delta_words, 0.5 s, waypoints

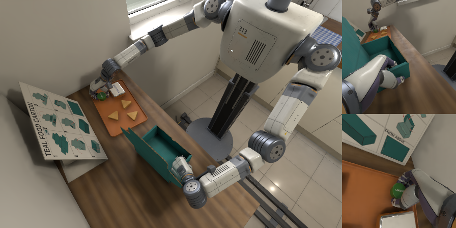R -377 821 641, 0 100 0, -98 0 -21, 45, tips 15 15 125, 21 76 126, 4 75 126, -12 75 122, -28 76 109. L 108 812 246, 28 89 35, 66 9 -74, 4, tips 18 -39 124, 21 -59 125, 4 -58 124, -12 -57 121, -28 -56 109. Base. Camera 1724, 4 84 54, 100 -4 0

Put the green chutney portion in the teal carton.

R right 0 tipaway 0 close 17t501509499i500496499m500497499r500494500l500495500 L right 0 close 4t500484494i499511496m499504498r500500500l499500500
